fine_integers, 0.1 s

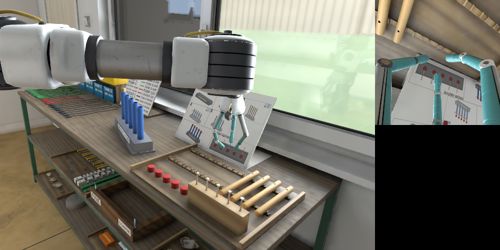R 530 -623 113, 24 -3 -97, 60 79 12, 39, tips 0 -26 200, 22 13 200, -23 13 199. Base. Camera -391 -597 509, 93 13 -34, 16 -99 4
53038,-62299,11282,9508,27398,692,3938,0,-2620,19986,2243,1309,19986,-2267,1295,19950,0,0,0

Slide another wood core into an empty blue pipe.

49914,-68169,8940,9770,28605,1330,3878,0,-2679,19969,2242,1299,19992,-2235,1300,19959,2,-1,-1
